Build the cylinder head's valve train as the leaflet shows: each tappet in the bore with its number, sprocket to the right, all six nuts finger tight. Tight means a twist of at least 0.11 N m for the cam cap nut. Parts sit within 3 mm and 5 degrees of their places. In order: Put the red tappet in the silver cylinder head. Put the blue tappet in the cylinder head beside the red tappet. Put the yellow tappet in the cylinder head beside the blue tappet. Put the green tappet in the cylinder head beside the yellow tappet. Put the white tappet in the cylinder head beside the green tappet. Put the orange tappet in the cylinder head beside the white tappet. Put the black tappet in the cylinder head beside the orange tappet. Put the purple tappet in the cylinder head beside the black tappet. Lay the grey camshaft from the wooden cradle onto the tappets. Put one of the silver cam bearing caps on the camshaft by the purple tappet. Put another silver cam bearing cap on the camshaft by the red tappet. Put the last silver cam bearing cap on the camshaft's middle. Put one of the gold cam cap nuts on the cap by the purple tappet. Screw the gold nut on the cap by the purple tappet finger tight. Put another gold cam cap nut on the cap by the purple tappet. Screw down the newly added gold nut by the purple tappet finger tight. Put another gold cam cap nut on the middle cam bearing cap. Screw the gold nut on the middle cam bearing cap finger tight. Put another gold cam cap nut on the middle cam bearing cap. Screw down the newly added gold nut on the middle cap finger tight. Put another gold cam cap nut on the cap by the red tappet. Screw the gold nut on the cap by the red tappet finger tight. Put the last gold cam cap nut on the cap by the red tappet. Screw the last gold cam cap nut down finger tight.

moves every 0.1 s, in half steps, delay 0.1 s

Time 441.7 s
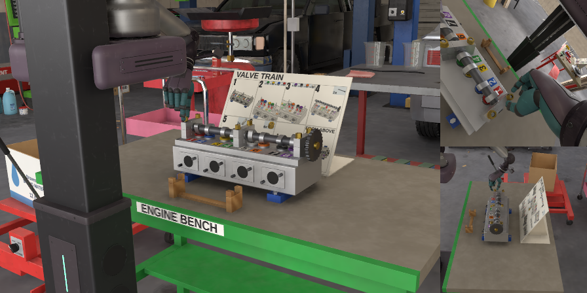C515 R475578622499600500492500400013t515527624i515566625m506544574r490540566l478539559e418473609

R498498499498354499500e385502421
R498498499500360500500e392502415
R501498498501378498500
R501498498501402498500e433504438
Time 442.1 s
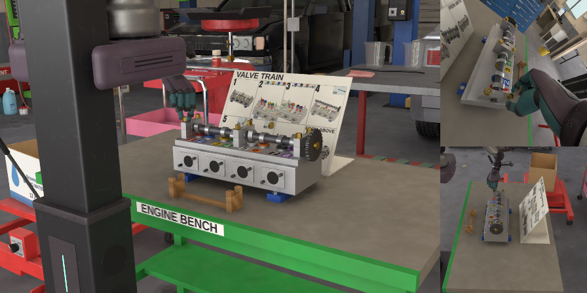C515 R475578622499600499569500427013t515527624i515566625m506544574r490540566l478539559e400472597

R501498498501438498500
R501498498501468498500
hold
hold
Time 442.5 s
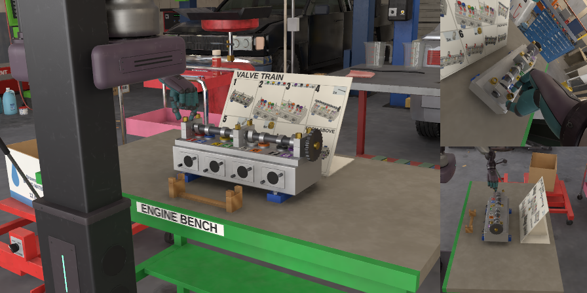C515 R475578622500600499593500463013t515527624i515566625m506544574r490540566l478539559e392472589

hold
R502500496503502499500t500504500i501496500
R502500496502506501500
R502500496500508500500t500504500i500496500
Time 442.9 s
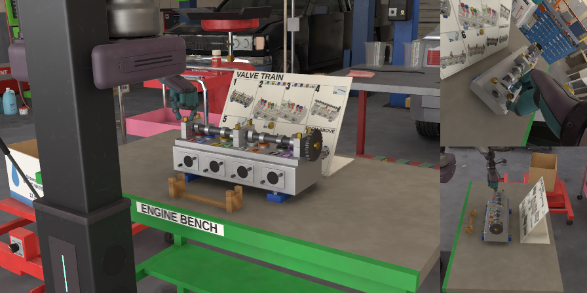C515 R475578622500600500593500464010t515529624i515565625m506544574r490540566l478539559e391472589

R501498498500512500500t500504500i500496500
R501498498500520500500i500496500
R501498498500530500500t499503500i500496500
R501500498500544500500t500504500i500499500e512522517
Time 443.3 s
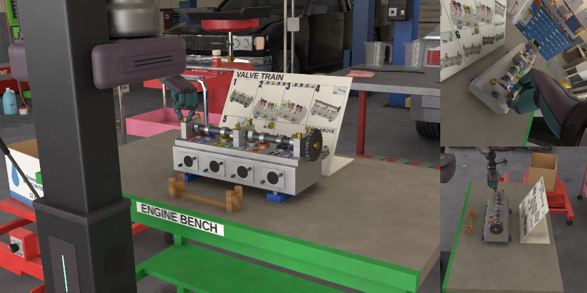C515 R475578622500600500590500457004t515533624i516561625m506544574r490540566l478539559e392473589

R501500498500560500500t500502500i500501500
R501500498500586500500t501504498i501495498m500500499
R501498498500612500500t502509497i502489497m500500497r500500497l501501498
R503500499500634500500t502513496i502484495
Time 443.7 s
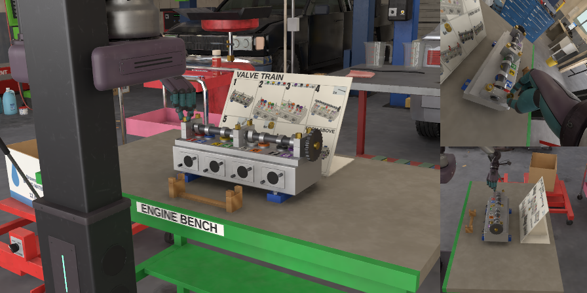C515 R475578622501600500568500427003t515534624i516560625m506544574r490540566l478539559e395477594

R503498499500644500500t502513496i502486495m500500497r500500497l501501497
R503498499501650503500m500500497r500500497l501500498
R501498498501652503500m500500497l500500498
R501498498501654503500m500500497r500500497l500500498
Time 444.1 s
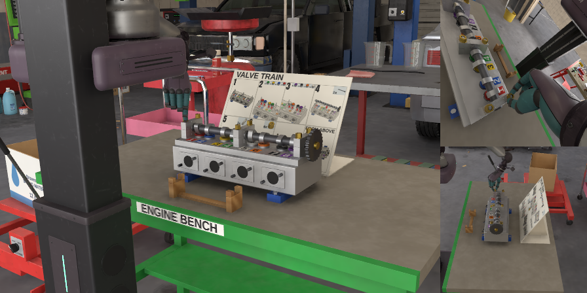C515 R475578622501600500494500400002t514535624i516559625m506544570r490540562l479540556e411479606

R501498498501654503500m500500497r500500497l500500498e603484540
R501498498501654503500
R501498498501652503500t503513496i502487496m500500497r500501497l500501498
R502498496502654501500
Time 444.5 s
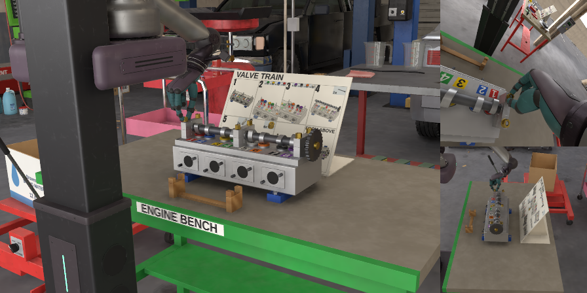C515 R475578622501600500420500441002t514535624i516559625m506544567r490540559l479540554e428477613

R502498496502654501500e552456503
R502498496500654500500m500500497r500501499l500501498
R502498496500654500500
R502498496500654500500e504446487
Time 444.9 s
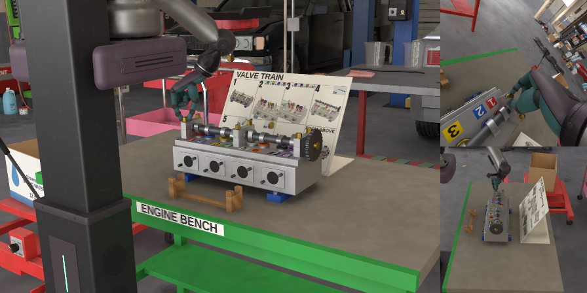C515 R475578623500600500403500523002t515534624i516558625m506545564r490541557l478541552e437470614

R500498496502654501500t503514495r499501499
R500500496503652499500e468448475
R500500496501652498500
R500498496501652498500e426450459
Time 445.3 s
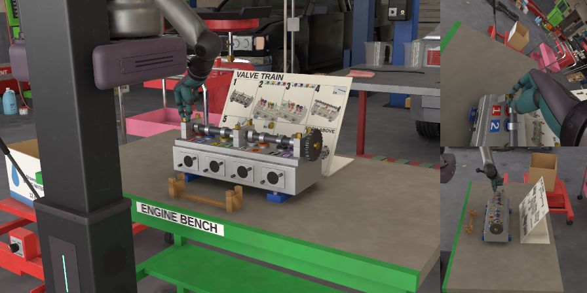C515 R475578623500600500455500589002t515533624i516557625m506545563r490542556l478542551e437461612

R500498496500654500500i502490496r500501500
R500498496500650500500e392462442
R501498494500648500500
R498498495499640497500
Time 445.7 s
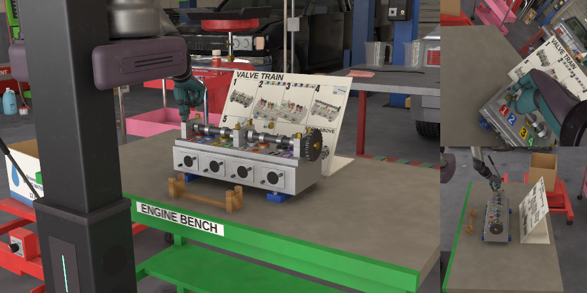C515 R476578623500600500538500592003t515533624i517556625m506545563r490543556l478542551e426453605

R498498495499634497500
R496500496500630500500
R496500496500630500500t503516495i500492497e374578435
R495500497500636500500
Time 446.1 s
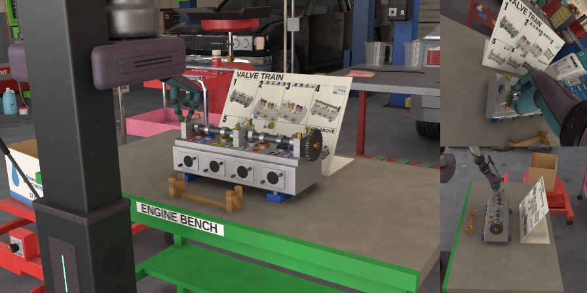C515 R476578622500600500592500540003t515532624i517556625m506545563r490543556l478542551e406454594

R496498498500642500500
R498498499500648500500
R498498499498650499500t504516495i502490497
R498500499497652501500
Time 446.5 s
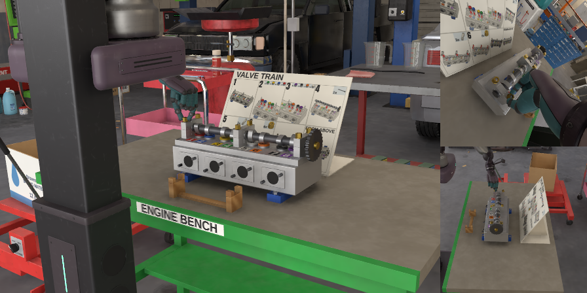C515 R475578622500600501592501461002t515534624i516558625m506545563r490543556l478542551e393468590

R500500500497652501500
R501500498497648501500t504514496i502488496e599526580
R503498499497638501500
R501498498498616504500
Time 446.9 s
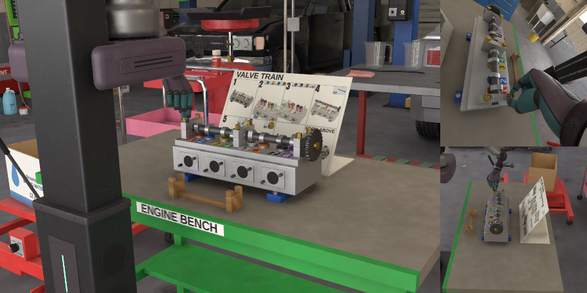C515 R475578622501600501531500405001t515535624i517559626m506545563r490543556l478542551e404476601

R502498496498592504500e574504541
R502498496499558502500
hold
hold
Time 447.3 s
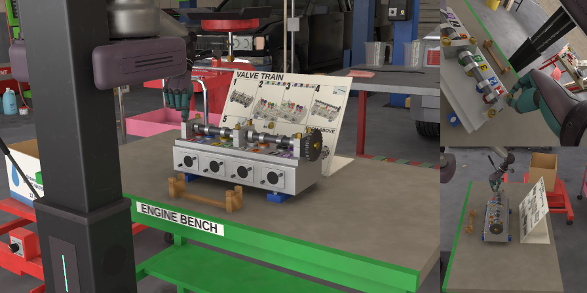C515 R475578623501600500482500402001t516535624i517559626m506545563r490543556l478542551e417477609

hold
hold
R502500496502496501500t502507498i500493498
R502498496502490501500t500501500i500500501
R502498496500476500500t500498500i500502500
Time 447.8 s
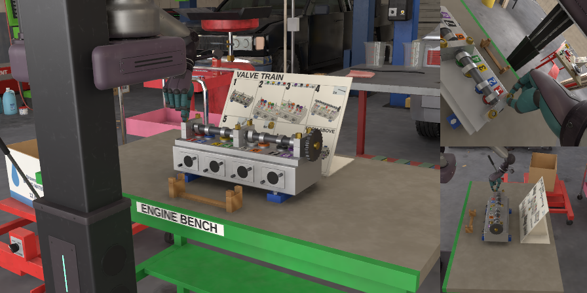C515 R475578623500600500481500402002t516535624i517559626m506545563r490543556l478542551e418477609

R500496496500456500500t500496500i500504500
R500496496500420500500t501493500i500506499m500500502r500499502l500499501e438502467
R499494497500388500500t500493500i499505499m500497504r500500504l501497503
R499494497500364500500t500496500m500499507r500498506l501498505
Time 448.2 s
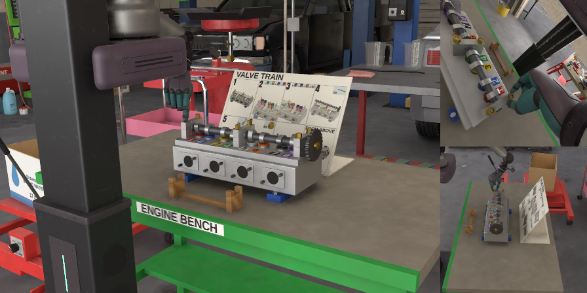C515 R476578622500600500503500400008t515531624i516563626m506544563r490543556l478542551e413476607

R498496499500352500500i499501500m500500506r500499503e396480417
R499496497500346500500m500500505r500497504l500500502
R499496497501344498500m500499503r500498503l500501503
R499496497501346498500m500500502r500499503
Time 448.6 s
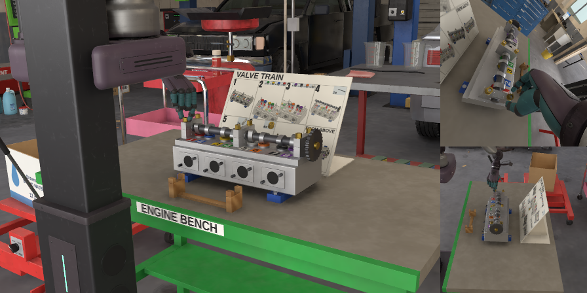C515 R476578623499600500573501432013t515527624i515567625m506543570r490541562l478539556e397473595

R499498497501348498500m500500502r500500502
R502498496499350497500l500500501
R502498496501352498500m500501502r500501501
R501498498501350498500l500499501e643416566
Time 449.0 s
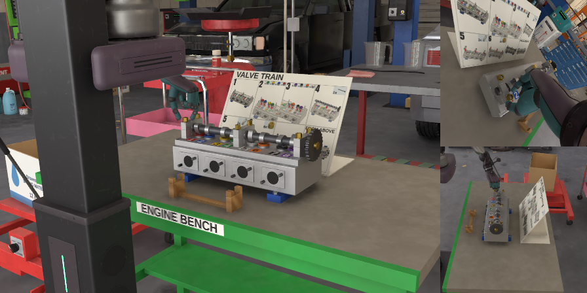C515 R476578622499600499599501512012t515527624i515567625m507542573r490540565l478540558e397460590

R497496501503348499500
R491498500503344504500e650482572
R490498497502344505500l501500501e641506567
R491500496501344507500e629524559
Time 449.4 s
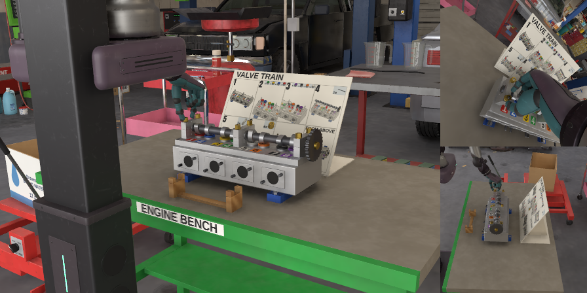C515 R477577623502600499555500583013t515527624i515567625m507543574r490540566l478539559e420450601

R495500493502344505500e611534551
R497500492500344504500e587542541
R500498491500344504500
R502498492498344504500e539552528
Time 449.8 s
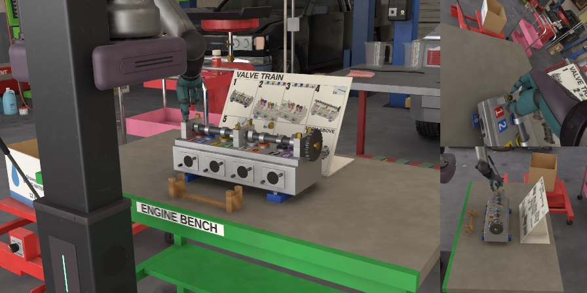C515 R475577623501600500470500595013t515527624i515567625m507543574r490541566l479539560e438454609

R504498493499344502500e517558524
R504500493499344502500
R503502495497344501500
R503504495497344501500
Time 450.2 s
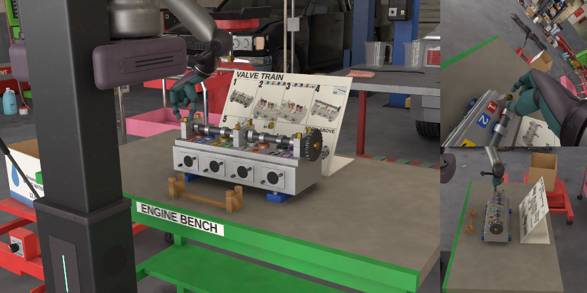C515 R475577623501600501407500537013t515527624i515567625m507543574r490541566l479539560e442462613

R504504497498344499500e454552504
R504502497500346500500
R503500499500346500500
R503498499498348499500
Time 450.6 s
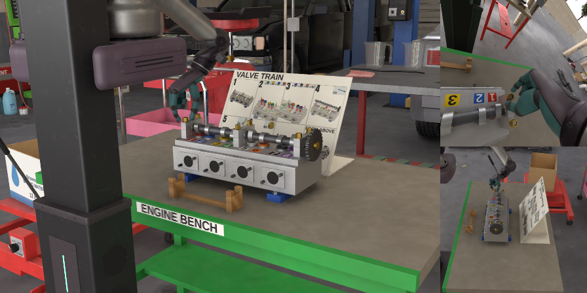C515 R475578622500600501412500452013t515527624i515567625m507543574r490541566l479539560e435470614

R501500498498350499500
R500500500498366499500e403518466
R500498500498388499500
R502498501498426499500
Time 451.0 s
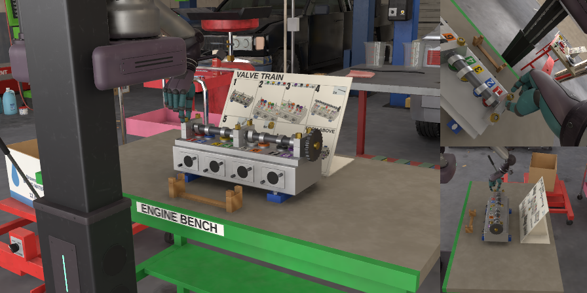C515 R475578622500600500478500402013t515527624i515567625m507543574r490541566l479539560e421474610

hold
R503500499500486500500
hold
hold
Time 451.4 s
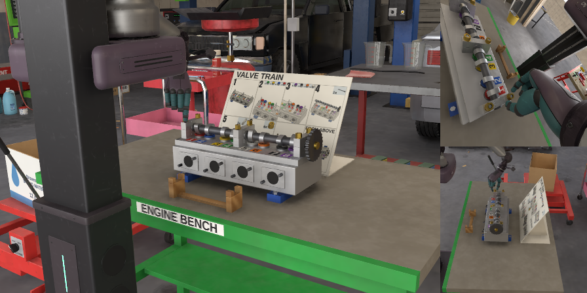C515 R475578623500600499510499401013t515527624i515567625m507543574r490541566l479539560e414474607

hold
R500498496501502498500t500505500i500495500
R500498496501504498500
R500498496500508500500i500495500
R499498497500512500500t499504500i500494500
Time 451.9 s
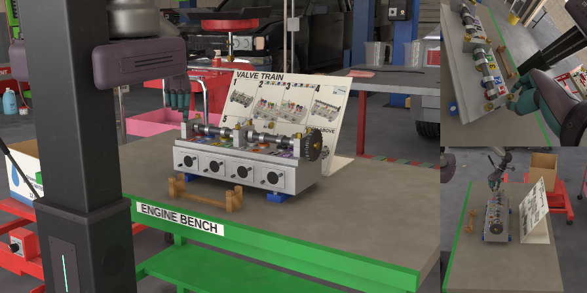C515 R475578622500600500510500400008t516530624i515563626m507543574r490541566l479539560e414474607

R501498498500520500500t499504500
R501498498500530500500t500504500i501494500
R501500498500544500500t500501499i500497499
R501500498502560501500t501506498i501492497m500500499r500500499l500500499
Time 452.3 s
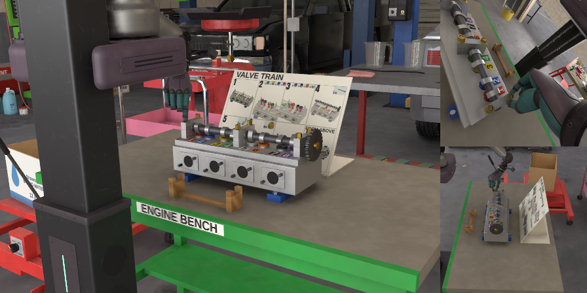C515 R475578622500600499500499400003t515533625i515560626m507543574r490541566l479539560e416474608

R501500498502584501500t501511496i502487495m500500497r500500497l500500497
R501498498502606501500t502514495i503484494
R501498498500624500500m500500497r500500497l501500497
R501498498500634500500m500500497r500500497l501501498e575484519
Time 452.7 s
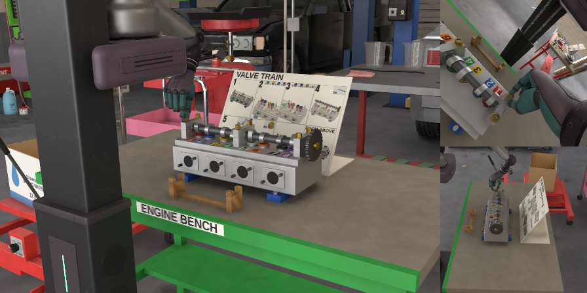C515 R475578622500600500458500409001t514535624i516559626m507544572r490541564l479539557e425474612

R499498497502640501500t503513496m500500497l501501498
R499498497502642501500m500500497r500500497l500500498
R501498498502642501500m500500497l500500498
R501498498502642501500i502486495m500500497r500501497l500500498
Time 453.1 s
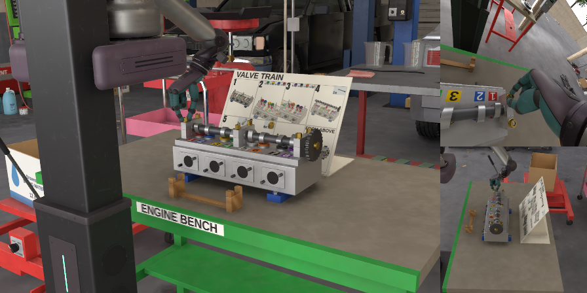C515 R475578622501600500407500464001t515534624i517558625m507544568r490540561l479540555e437470614

R502498496502642501500e529456492
R502498496502642501500m500500497r500501498l500501498
R502498496502642501500e498454486
R502496496500642500500m500501498r500501498
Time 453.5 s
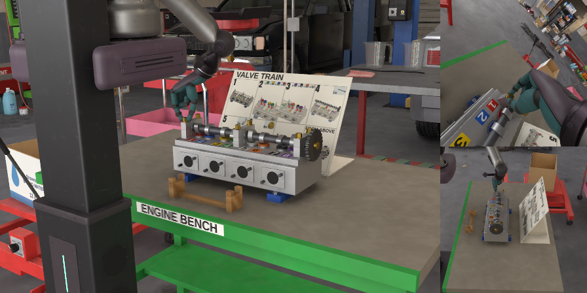C515 R475578623500600500410500544002t515534624i517558625m507544565r490541558l479540553e443463613

R500498496500642500500e467454477
R500498496500640500500
R500498496501640498500e427460466
R500498496501640498500
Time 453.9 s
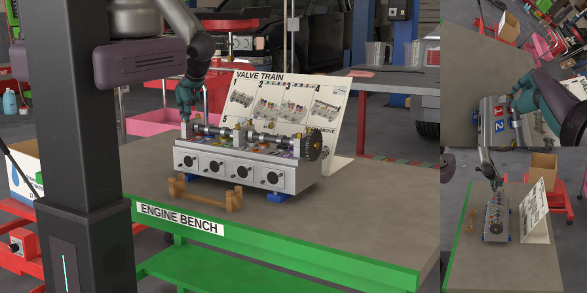C515 R475578623499600500470500595002t515534624i517557625m507545563r490542556l478541551e439455610

R500498496501636498500e394472452
R500496496501630498500t504514495i501487495r499501499l500501499
R500498496499618497500
R497498496498608499500
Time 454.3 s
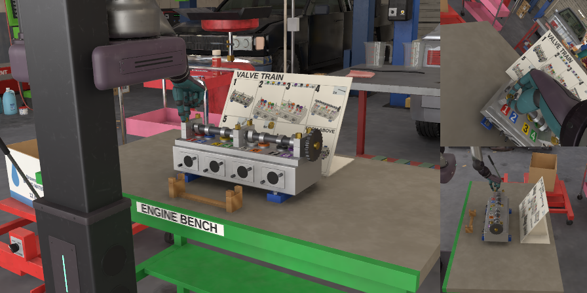C515 R476578623500600500546500589002t515534624i517557625m507545563r490542556l478541551e425450603

R497498496500592500500
R496498498500574500500
R496498498500546500500
hold
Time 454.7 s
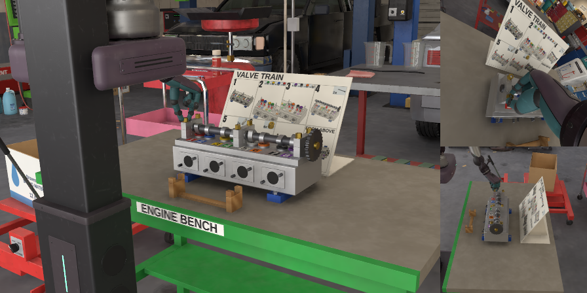C515 R476578622500600500586500550002t517534624i516558625m507545563r489543555l478542551e409452595

hold
hold
R499498497501500498500
hold
